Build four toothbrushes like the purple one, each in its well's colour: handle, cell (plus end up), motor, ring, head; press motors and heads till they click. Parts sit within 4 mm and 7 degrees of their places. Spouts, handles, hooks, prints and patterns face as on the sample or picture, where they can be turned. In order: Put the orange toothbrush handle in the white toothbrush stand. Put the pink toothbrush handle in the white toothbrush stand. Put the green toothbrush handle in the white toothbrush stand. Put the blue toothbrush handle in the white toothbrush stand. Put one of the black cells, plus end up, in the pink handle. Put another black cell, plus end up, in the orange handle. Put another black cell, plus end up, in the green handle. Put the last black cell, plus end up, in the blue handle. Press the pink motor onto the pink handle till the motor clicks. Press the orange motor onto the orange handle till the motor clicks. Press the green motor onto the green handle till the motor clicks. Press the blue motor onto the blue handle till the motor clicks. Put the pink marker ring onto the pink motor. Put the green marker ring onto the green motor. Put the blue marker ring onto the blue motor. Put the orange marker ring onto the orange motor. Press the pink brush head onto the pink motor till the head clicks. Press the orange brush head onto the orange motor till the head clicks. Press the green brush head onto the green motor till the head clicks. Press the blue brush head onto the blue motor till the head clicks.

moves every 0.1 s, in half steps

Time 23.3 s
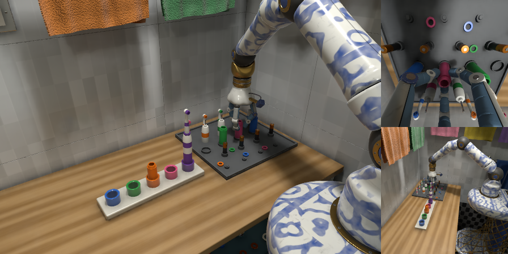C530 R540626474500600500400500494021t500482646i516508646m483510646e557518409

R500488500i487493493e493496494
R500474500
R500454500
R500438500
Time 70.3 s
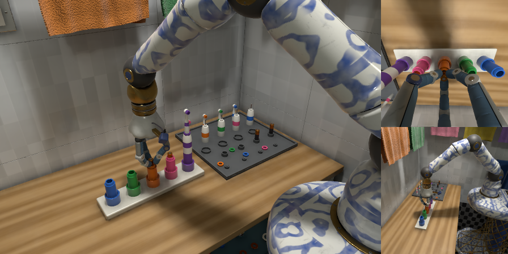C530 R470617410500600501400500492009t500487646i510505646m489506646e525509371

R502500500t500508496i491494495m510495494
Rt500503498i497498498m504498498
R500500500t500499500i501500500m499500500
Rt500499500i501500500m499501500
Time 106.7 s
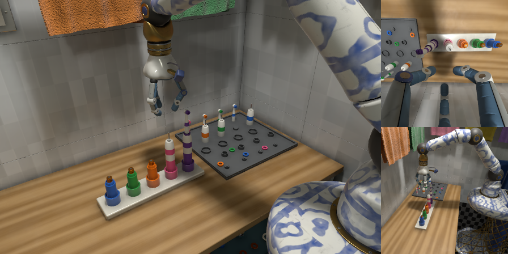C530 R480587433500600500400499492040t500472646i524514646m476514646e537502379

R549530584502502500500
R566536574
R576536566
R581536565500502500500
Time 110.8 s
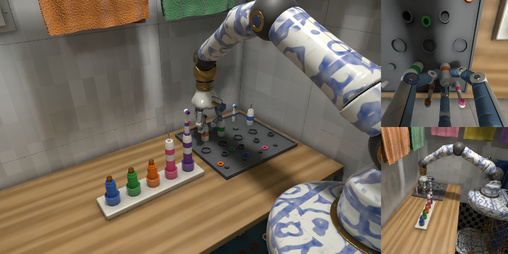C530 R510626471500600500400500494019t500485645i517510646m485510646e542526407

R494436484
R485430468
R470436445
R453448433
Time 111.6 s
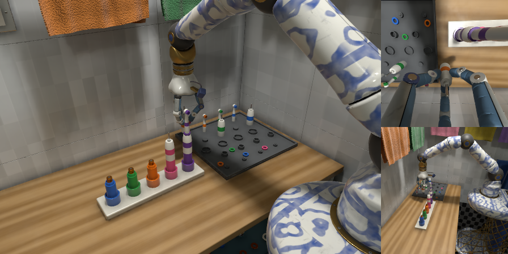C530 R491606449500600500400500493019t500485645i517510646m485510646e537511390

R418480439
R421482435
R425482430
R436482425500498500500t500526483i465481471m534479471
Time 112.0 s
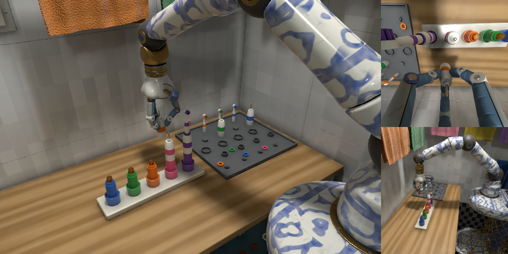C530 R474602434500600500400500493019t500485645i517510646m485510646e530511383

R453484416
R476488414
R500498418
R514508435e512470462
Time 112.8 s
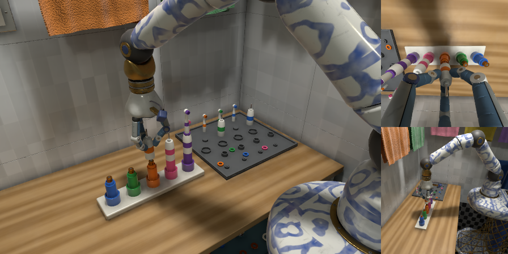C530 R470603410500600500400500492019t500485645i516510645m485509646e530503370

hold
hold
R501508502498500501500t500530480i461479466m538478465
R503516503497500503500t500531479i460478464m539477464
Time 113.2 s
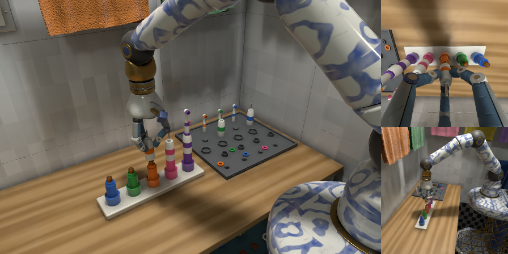C530 R470604411500600499400500492019t500485645i516510645m485509646e530503371

R504522501i460478463m539477463
R502522499500500502500
R502516500
R502512500
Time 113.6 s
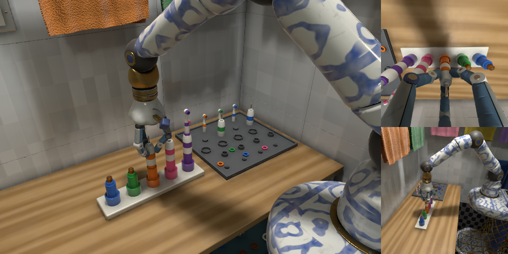C530 R471608411498600499400498492019t500485645i516510645m485509646e530504372

R500512500
R500512500
R502514500
R502518500
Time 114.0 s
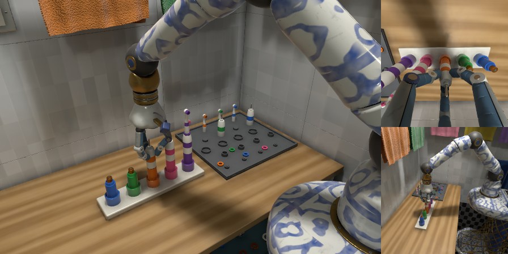C530 R471611411498600499400498492018t500485645i516510645m485509645e529505372

R500522500
R500528500
R500528500t500531478i462477466
hold
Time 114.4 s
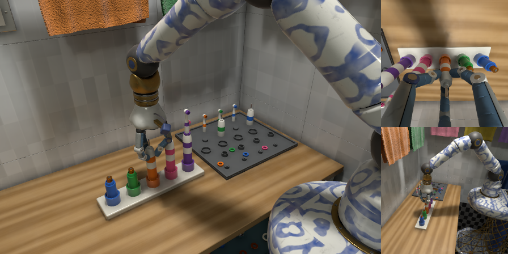C530 R471611411497600500400497492018t500485645i516510645m485509645e529506373

hold
R502518500
R502512500
R500504500
R500498498t500524485i469482477m531481476
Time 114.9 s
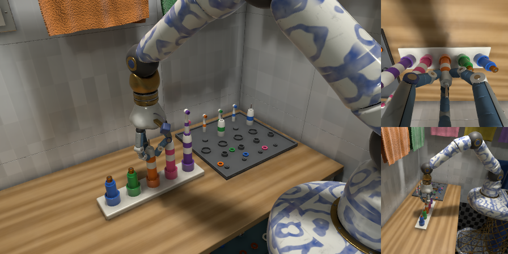C530 R471611411498600499400498492018t500485645i516510645m485509645e529506373

R500498500t500509496i488493494m512493494
Rt500499500i499500500m500500501
Ri500501500m499501500
Rt500499499i501501499
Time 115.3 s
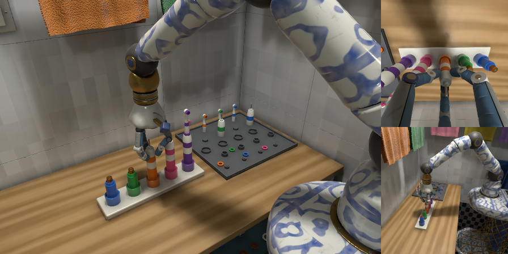C530 R471610411498600499400498492023t500482645i518511646m483511646e529505373

Rt500499499i501501499m499501499
hold
hold
R500496500t500497500i502501500m497502500
R500484500t500493501i505503501m495503500
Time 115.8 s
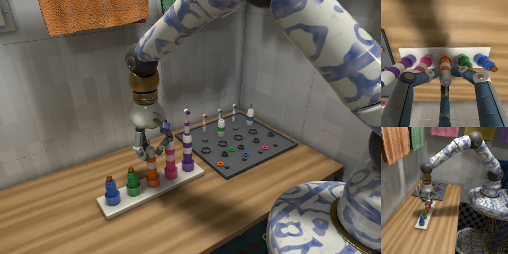C530 R471610411498600499400498492028t500480645i520512645m481512646e529505373

R500470500t500492502m494502501
R502448500i503501501
R500432500t500497501
R500436502m499501500
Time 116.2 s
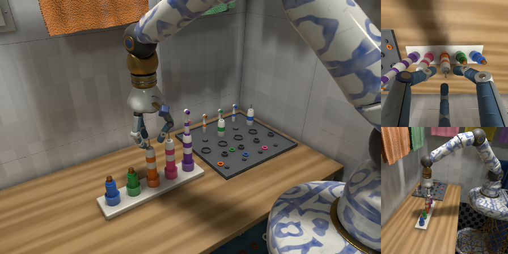C530 R471598411498600499400498492039t500473646i524514646m477513646e533502371

R496448509t500499500
R488464532
R484480556
R498498576
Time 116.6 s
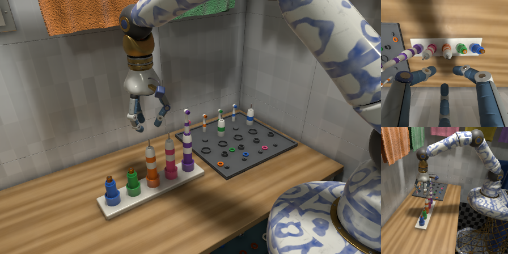C530 R468591419498600499400498492039t500472646i524514646m476514646e532503373

R518508587
R541514586
R558516580e513512532
R571518573e520504528
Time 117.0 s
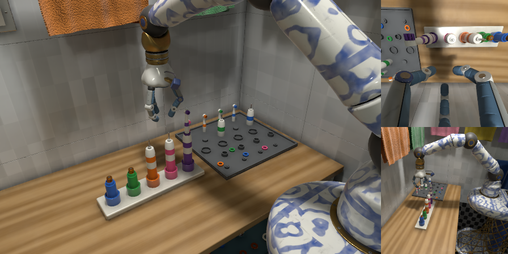C530 R478595438498600499400498492039t500472646i524514646m476514646e533508382

R574518566502502499500e526500529
R579518563e530498530
R580518561e530500530
R583518557e528500529
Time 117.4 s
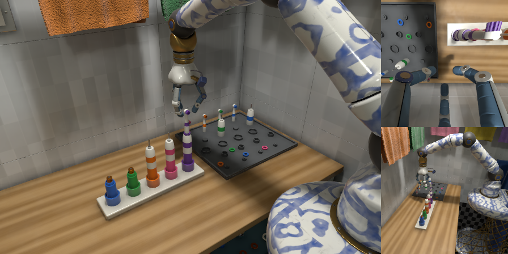C530 R495599452499600500400499493039t500472646i524514646m476514646e540508389

R583520557e529504532
R580518559
R580518561500502498500
R575520564
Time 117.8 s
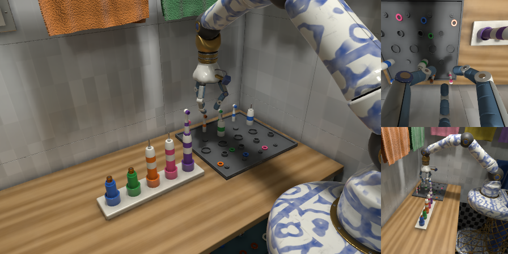C530 R513603465499600500400499494039t500472646i524514646m476514646e546510397

R568524568
R554530567
R539534561
R522532543
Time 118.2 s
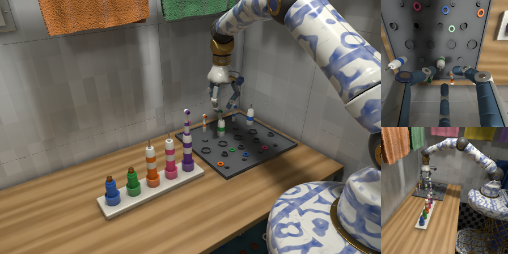C530 R524610479500600499400500494039t500472646i524514646m476514646e551519407

R511528523
R502516507
R500504502
hold
hold
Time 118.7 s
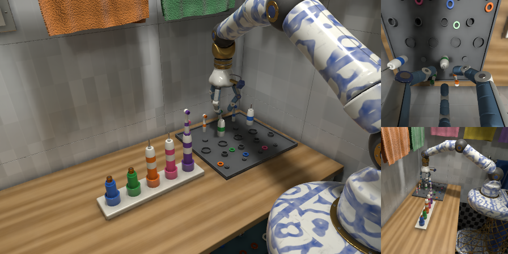C530 R524613481500600500400500494039t500472646i524514646m476514646e551522409

R500512498
R500526498
R500536498
R502540499
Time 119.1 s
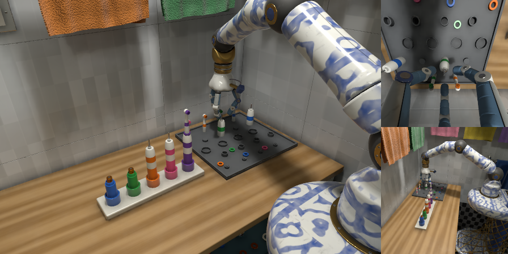C530 R524618481500600500400500494039t500472646i524514646m476514646e551524410

R502542500
R500542500
R500536500
R500528500
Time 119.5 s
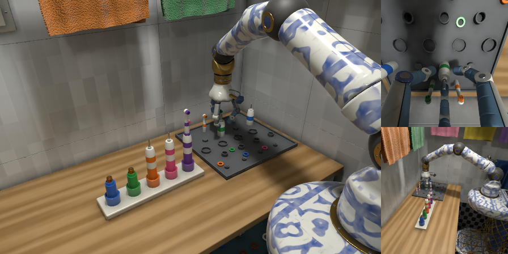C530 R524626481500600500400500494039t500472646i524514646m476514646e550528412

R500516500
hold
hold
Rt500502500i498499500m502499500
Rt500505500i496498500m503498500
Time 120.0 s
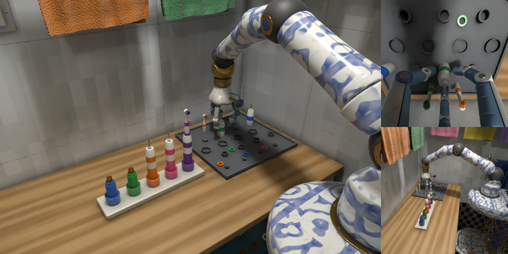C530 R524629481500600500400500494039t500473646i524513646m476514646e550529413

Rm503498500
Rt500504500i496498500m503498500
Rt500504500i497498500m503498500
Rt500504500i497498500m503498500
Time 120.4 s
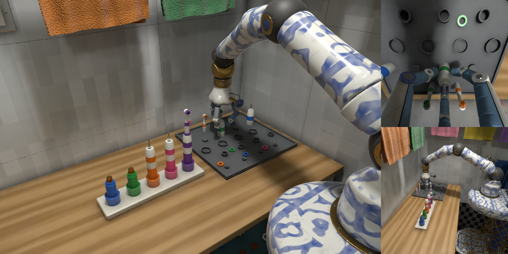C530 R524628481500600500400500494029t500478646i519511646m480512646e550529413

Rt500504500i496498500m504498500
Rt500505500m504498500
Rt500499500i500501500m504498500
Rt500506498i493496497m506496497
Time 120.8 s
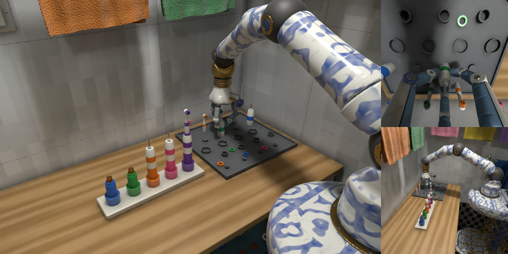C530 R524628481500600500400500494024t500481647i518510647m483510647e550529413

Rt500517491i478487487m520488487
Rt500523487i472484481m526485481
R500496500m525485483
R500484500i474485482
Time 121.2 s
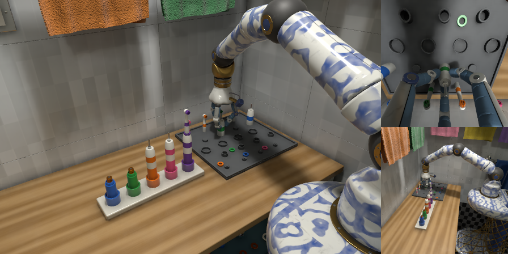C530 R524628481500600500400500494020t500483646i516509646m485509645e550529413

R499470498t500520489
R494454484
R485444468
R467444449
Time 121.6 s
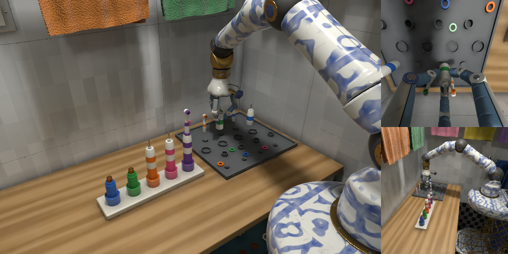C530 R522618476499600500400499494020t500483646i516509646m485509645e550522408

R450454434t500522488i472484481m526485482
R437464429e467458449
R428470431t500521489i473484482m525486483
R421476435t500520489i474485482
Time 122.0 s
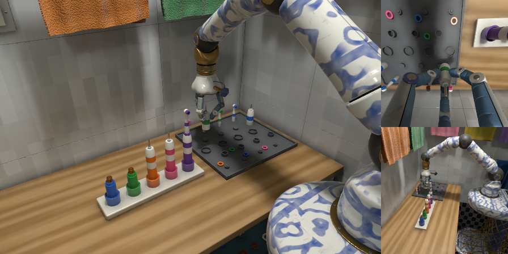C530 R508610460500600500400500494020t500483646i516509646m485509645e544512398

R420478441
R417478443498498500500
R417476443
R417476443
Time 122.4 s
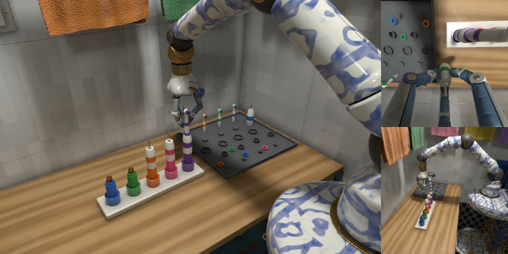C530 R490605448500600500400500493020t500483646i516509646m485509645e537511390

R418476441
R418478439
R420478439500498500500
R423478436
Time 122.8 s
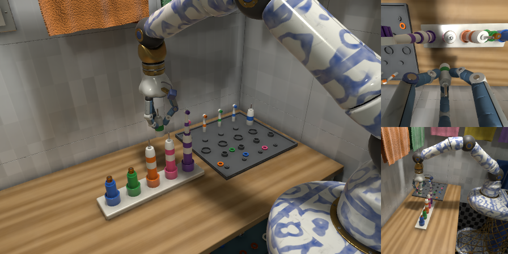C530 R472600434500600500400500492020t500483646i516509646m485509645e530511384

R424478432
R429478429
R439478423
R455484417
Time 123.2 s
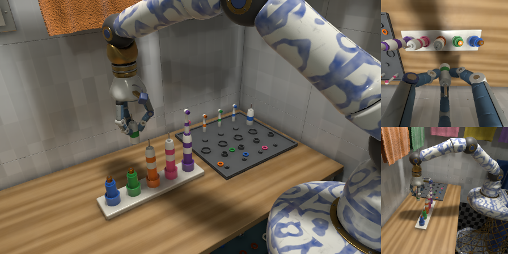C530 R458596417500600500400500492020t500483646i516509646m485509645e524513376

R472494413
R494510424
R510526441500498500500e505478464
R513532466t500521488i472484480m526485482
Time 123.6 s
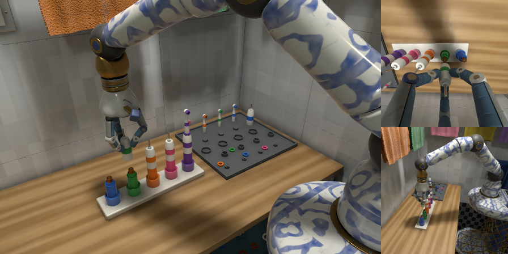C530 R457599402500600500400500491020t500483646i516509646m485509645e524508367

R508530485t500520489i474485482m524486484
R505518497
hold
hold
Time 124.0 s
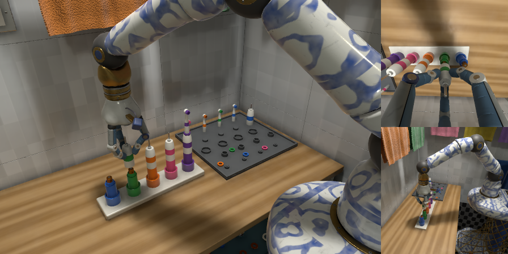C530 R458603401500600500400500491020t500483646i516509646m485509645e524508367

R500500500
R500502500t500522487i471483479m527485481
R502508500500500502500t500523486i470482477m528484479
R504516501t500524486m529484479
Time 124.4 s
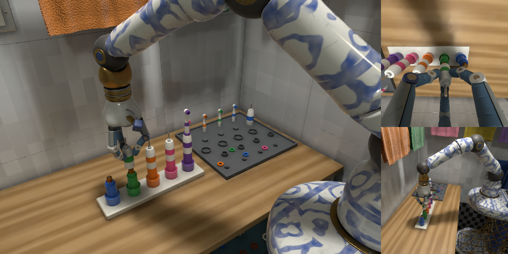C530 R458604401499600500400499491019t500483645i516509646m485509645e524508367

R504522501498500501500i469482477
R502522500
R500518502
R500514500
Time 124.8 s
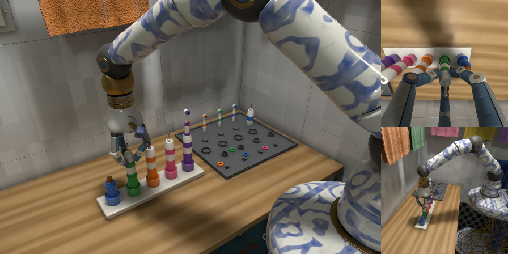C530 R458609402499600499400499491019t500484645i516509646m485509645e523510368

R502512500
R502512500
R500514500
R500518500
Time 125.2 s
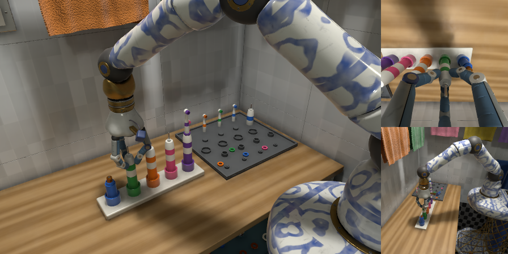C530 R458611402499600499400499491019t500484645i516509646m485509645e522511368

R500524498t500526484i466480472m532481475
R500530498t500530480i463479468m535479469
R500530500t500532477i461478464m538477465
hold
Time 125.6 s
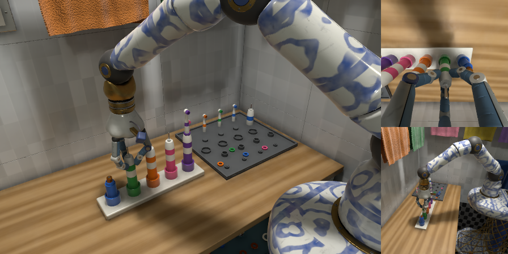C530 R458611402498600499400498491019t500484644i516509645m485510645e522511369

hold
Rt500531478
hold
R502518499
R502512499
R500506500
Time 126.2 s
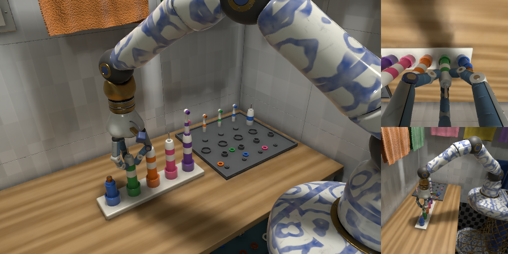C530 R458611402498600499400498491019t500484644i516509645m485509645e522511369

R500500500t500525485i468482476m531482476
R500500500t500509496i488493494m512493494
Rt500499500i499500500m500500501
Ri500501500m499500500
Rt500499500i501501500m499501500
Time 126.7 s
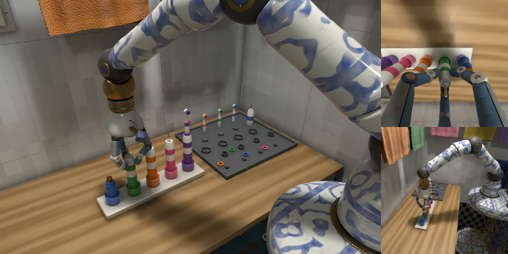C530 R458611402499600499400499491022t500482645i517510646m484510646e522511369

Rt500500499
R502498500t500499499m500501499
R500484500t500493500i504503500m495503500
R500468500t500491501i506503500m493503500
R500446500t500493502i505503501m494503501
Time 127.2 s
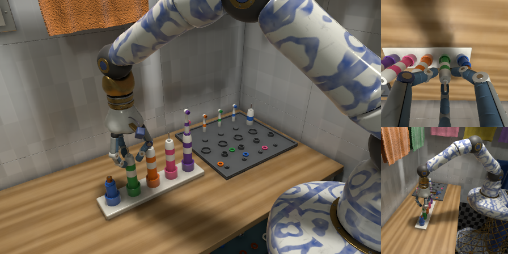C530 R458608402499600499400499491033t500476645i521513646m479513645e523509368

R500432500m497501501
R497432503
R495446511
R491462535
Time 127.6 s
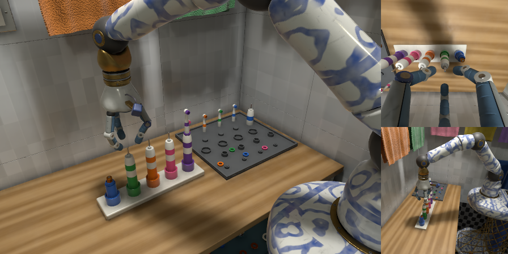C530 R458594403499600499400499491039t500472646i524514647m476514646e526506367

R494478558500502500500
R512494577500504500500
R536504587
R555508588500504500500
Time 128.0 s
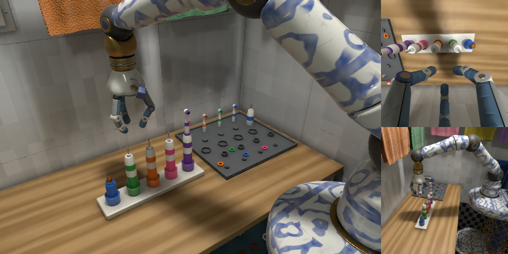C530 R460591418499600499400499493039t500472646i524514647m476514646e526510375

R567512580
R573512573500504500500
R575510570502504500500e525492523
R580512567502504499500
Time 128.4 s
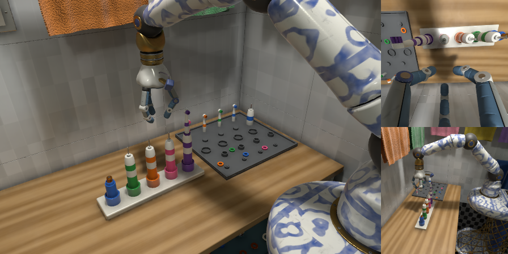C530 R476594435499600499400499496039t500472646i524514647m476514646e532508382

R581512563500506498500
R584512562500506500500
R584512562500504500500
R584512560500504498500
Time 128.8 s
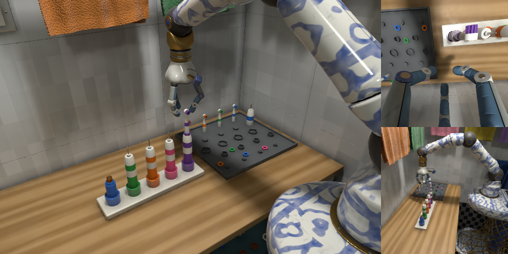C530 R494597449499600499400499500039t500472646i524514647m476514646e539507388

R584512560500506498500
R587512558502506500500
R587512558502506500500
R585512558
